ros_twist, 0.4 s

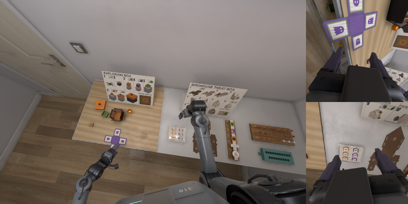R 359 -293 202, 0 0 -100, 0 -100 0, 94. L 244 265 80, 50 -38 -78, 62 -47 62, 74. Base. Camera 215 -11 989, 35 -7 -93, -20 -98 0

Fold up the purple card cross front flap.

right_twist: {linear: {x: 0.000, y: 0.000, z: 0.000}, angular: {x: 0.00, y: 0.00, z: 0.00}}
right_gripper: {position: 0.094}
left_twist: {linear: {x: -0.092, y: 0.146, z: 0.001}, angular: {x: -0.04, y: -0.03, z: 0.64}}
left_gripper: {position: 0.074}
cmd_vel: {linear: {x: 0.000, y: 0.000}, angular: {z: 0.000}}
